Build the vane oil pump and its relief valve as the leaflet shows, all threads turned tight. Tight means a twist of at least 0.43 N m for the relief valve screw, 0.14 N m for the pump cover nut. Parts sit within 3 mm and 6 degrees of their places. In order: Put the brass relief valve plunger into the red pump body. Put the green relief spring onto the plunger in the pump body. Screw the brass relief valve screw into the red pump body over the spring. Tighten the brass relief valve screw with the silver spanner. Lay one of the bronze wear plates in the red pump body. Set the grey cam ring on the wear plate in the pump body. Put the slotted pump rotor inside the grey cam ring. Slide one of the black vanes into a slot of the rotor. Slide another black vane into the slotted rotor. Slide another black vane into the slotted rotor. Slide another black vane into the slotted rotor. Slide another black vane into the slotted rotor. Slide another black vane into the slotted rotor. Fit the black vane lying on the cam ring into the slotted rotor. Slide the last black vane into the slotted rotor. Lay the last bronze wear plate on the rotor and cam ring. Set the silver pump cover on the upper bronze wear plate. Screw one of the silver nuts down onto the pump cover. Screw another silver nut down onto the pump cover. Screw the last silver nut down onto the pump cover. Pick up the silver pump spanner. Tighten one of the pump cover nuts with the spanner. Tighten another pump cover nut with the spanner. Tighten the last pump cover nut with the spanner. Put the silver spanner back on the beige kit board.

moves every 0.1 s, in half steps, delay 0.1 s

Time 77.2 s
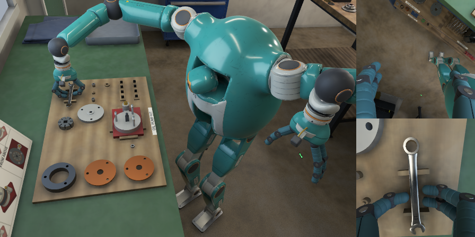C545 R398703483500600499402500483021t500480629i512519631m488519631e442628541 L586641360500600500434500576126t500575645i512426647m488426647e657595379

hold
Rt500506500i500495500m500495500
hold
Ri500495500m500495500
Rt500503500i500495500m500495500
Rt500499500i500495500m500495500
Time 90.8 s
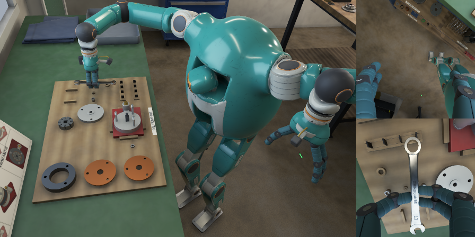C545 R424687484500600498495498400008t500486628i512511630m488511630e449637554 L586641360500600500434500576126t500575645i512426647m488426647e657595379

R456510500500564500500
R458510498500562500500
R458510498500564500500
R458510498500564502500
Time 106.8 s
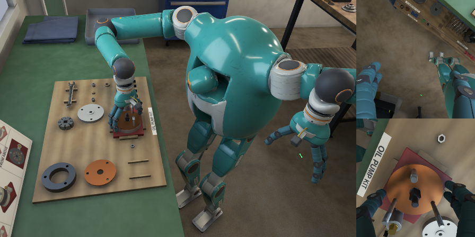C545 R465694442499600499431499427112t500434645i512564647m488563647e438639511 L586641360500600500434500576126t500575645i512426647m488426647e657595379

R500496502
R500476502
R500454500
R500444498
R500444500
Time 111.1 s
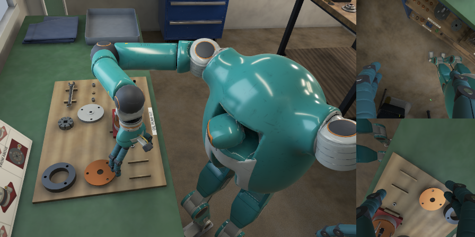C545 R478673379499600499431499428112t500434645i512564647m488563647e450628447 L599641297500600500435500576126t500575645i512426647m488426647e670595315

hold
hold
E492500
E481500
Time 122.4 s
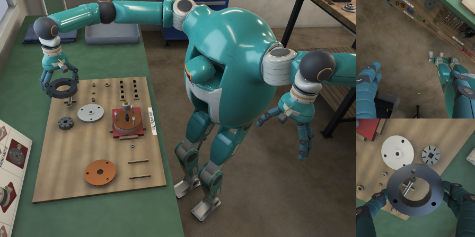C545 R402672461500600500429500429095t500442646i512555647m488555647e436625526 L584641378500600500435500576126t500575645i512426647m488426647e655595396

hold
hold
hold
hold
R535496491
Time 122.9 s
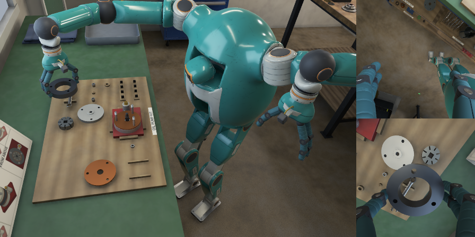C545 R402672461500600500429500429095t500442646i512555647m488555647e436625526 L584641378500600500435500576126t500575645i512426647m488426647e655595396

R571498479
R587500475
R587498475
R585500475
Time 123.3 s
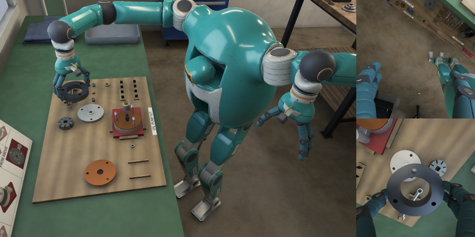C545 R418673456500600500429500429095t500442646i512555647m488555647e436628527 L584641378500600500435500576126t500575645i512426647m488426647e655595396

R585500475
R585500476
R585498476500498500500
R583498474
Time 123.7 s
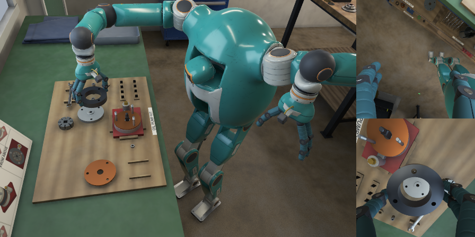C545 R436674451500600500430500429095t500442646i512555647m488555647e436630524 L584641378500600500435500576126t500575645i512426647m488426647e655595396

R583498474e502502468
R583500476e505502464
R583500476e506502460
R583500476e507486458
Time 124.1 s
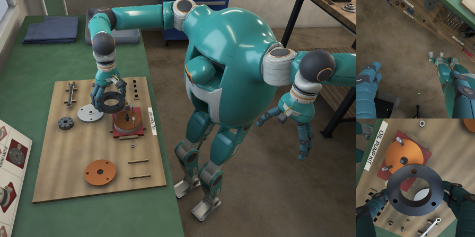C545 R454675445500600499430499429095t500442646i512555647m488555647e437631517 L584641378500600500435500576126t500575645i512426647m488426647e655595396

R578502477e506482460
R549496486e505488472
Re503496490
R499496502500500500500
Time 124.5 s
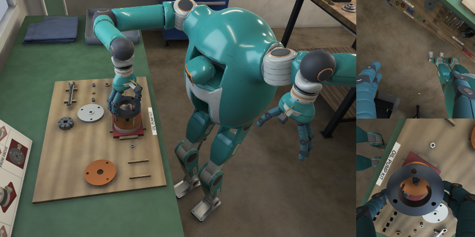C545 R465676442500600500430500429095t500442646i512555647m488555647e438629511 L584641378500600500435500576126t500575645i512426647m488426647e655595396

R498494501
hold
hold
R499500498
R497504495499500498500
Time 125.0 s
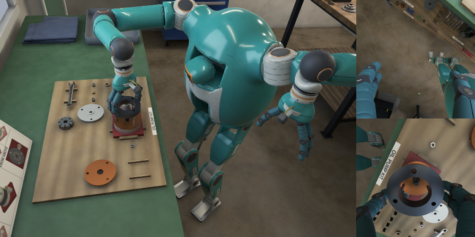C545 R465677442500600500430500429095t500442646i512555647m488555647e438629511 L584641378500600500435500576126t500575645i512426647m488426647e655595396

R499506496
R501504498
R502504501
R502502501
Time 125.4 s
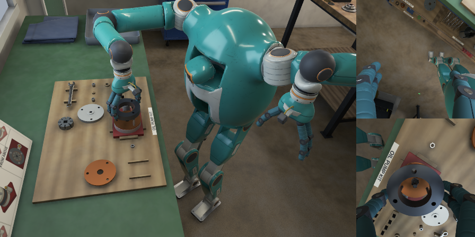C545 R464679441501600499430500429095t500442646i512555647m488555647e438631511 L584641378500600500435500576126t500575645i512426647m488426647e655595396

R500500500
hold
hold
hold
R500508500
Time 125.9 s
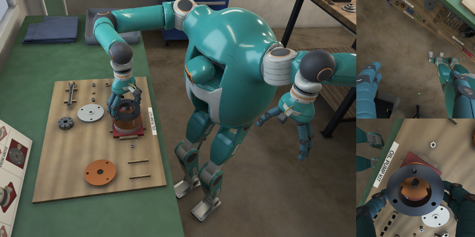C545 R464679442501600499430500429095t500442646i512555647m488555647e438631511 L584641378500600500435500576126t500575645i512426647m488426647e655595396

R500522500498498499500
R502528501
R501526498
R501524498
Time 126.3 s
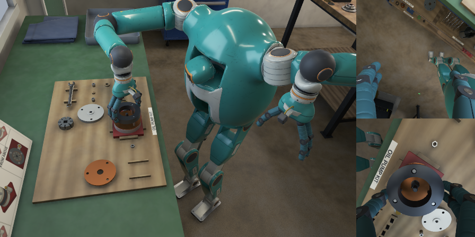C545 R464685442501600499431500428095t500442646i512555647m488555647e439634512 L584641378500600500435500576126t500575645i512426647m488426647e655595396

R501520498
R502514501
R500506500
R501500498
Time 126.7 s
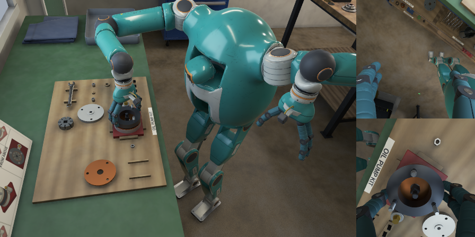C545 R464690442501600499431500428095t500442646i512555647m488555647e439637512 L584641378500600500435500576126t500575645i512426647m488426647e655595396

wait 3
R500500500t500518501i500486501m500487501
Rt500501500i500500501m500500501
Rt500499500i500502500m500502500
Rt500498500i500503500m500503500
Rt500497500i500503500m500503500
Rt500493500i500507500m500507500
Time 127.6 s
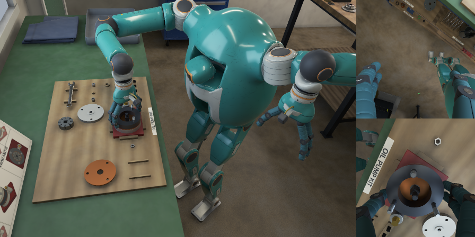C545 R464690441501600498431500428102t500439645i512558647m488558647e439637512 L584641378500600500435500576126t500575645i512426647m488426647e655595396

Ri500505500
Rt500497500m500504499
hold
Rt500502500
R502484501
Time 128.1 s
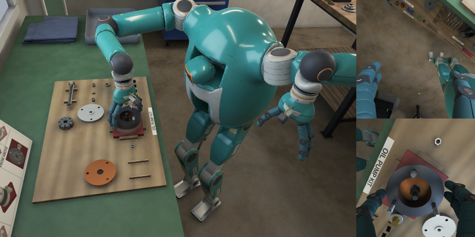C545 R464690442501600498431500428112t500434645i512563647m488563647e439637512 L584641378500600500435500576126t500575645i512426647m488426647e655595396

R502458501i500501499
R500438500
R500432500
R500448500
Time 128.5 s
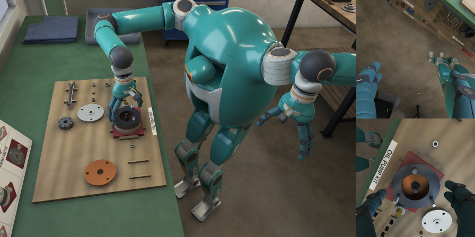C545 R465681442501600498431500428111t500435645i512563646m488563647e438631511 L584641378500600500435500576126t500575645i512426647m488426647e655595396

R498474499
hold
hold
hold
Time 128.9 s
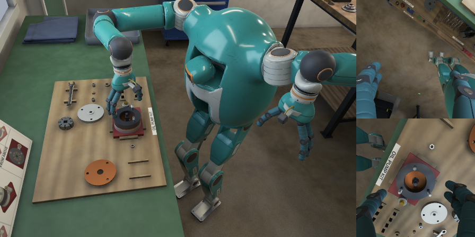C545 R464676442501600498431500428111t500435645i512564646m488563647e438630511 L584641378500600500435500576126t500575645i512426647m488426647e655595396

R459500498500486500500t500509500i500490500m500492500
R419502495500470500500t500512500i500487500m500488500
R402504497500464500500t500511500i500487500m500488500
R402504497500462500500t500507500i500488500m500488500e496488514
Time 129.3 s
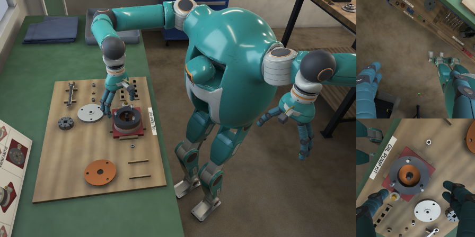C545 R454676441502600499441500419094t500443645i512554646m488555647e438629514 L584641378500600500435500576126t500575645i512426647m488426647e655595396

R402504497499462502500t500504500i500494500m500495500
R404510496499464502500t500504500i500495500m500495500
R408522495499464502500t500506500m500497500
R410532495499464502500t500503501i500493500m500493500
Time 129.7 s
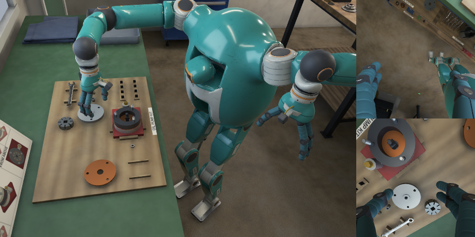C545 R433678440502600499465500406080t500449645i512546646m488548647e438628514 L584641378500600500435500576126t500575645i512426647m488426647e655595396

R412540498499466502500t500501500i500499500m500498500
R414544498499468502500t500501500i500497500m500497500
R414546496499466502500t500514499i500491500m500490500
R419542495499468502500t500502500i500502500m500501500
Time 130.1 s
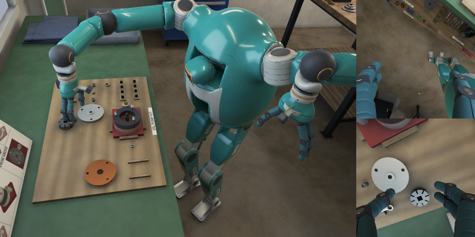C545 R414686440501600500489500401074t500452646i512543646m488543647e439631508 L584641378500600500435500576126t500575645i512426647m488426647e655595396

R449526497499480502500m500503500
R484508500t500495500
Ri500503500
hold
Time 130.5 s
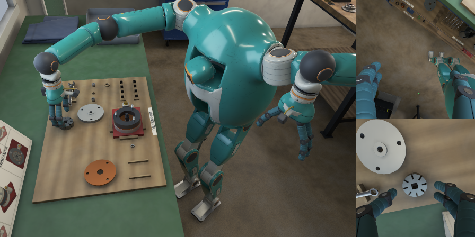C545 R405691439501600500501500400072t500454646i512544646m488544647e440632505 L584641378500600500435500576126t500575645i512426647m488426647e655595396

R500504500
R500518500
R501530502
R501534502
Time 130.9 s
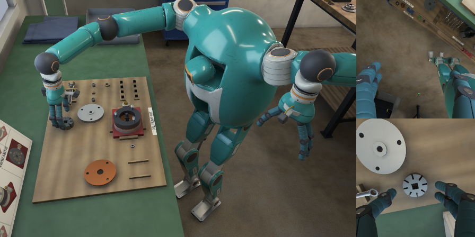C545 R405693440501600500501500400073t500454646i512545646m488545647e440634505 L584641378500600500435500576126t500575645i512426647m488426647e655595396

R499528502
R499516502
R500506500
hold
